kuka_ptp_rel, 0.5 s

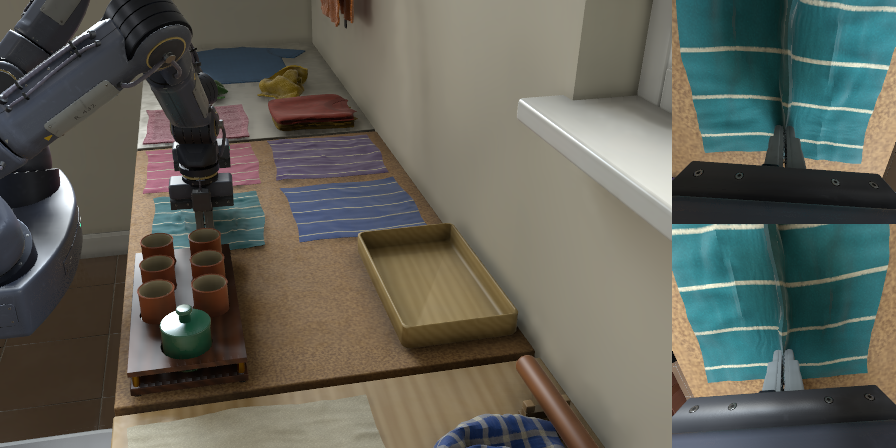R joints -18 63 22 99 -55 46 -9, 395 57 13, 0 1 -100, 100 -5 0, 2. L joints 8 40 1 116 -46 29 -59, 403 236 13, 0 0 -100, -100 5 0, 2. Torso joints 524. Base. Camera 399 -1222 676, 17 88 -45, 98 -19 -1

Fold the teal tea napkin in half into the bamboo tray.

R: PTP_REL {A1 -0.36, A2 -3.72, A3 2.08, A4 0.25, A5 2.59, A6 3.84, A7 -2.03}
R: GRIP(0.0)
L: PTP_REL {A1 0.75, A2 -5.36, A3 2.98, A4 0.79, A5 3.55, A6 4.86, A7 -2.58}
L: GRIP(0.0)
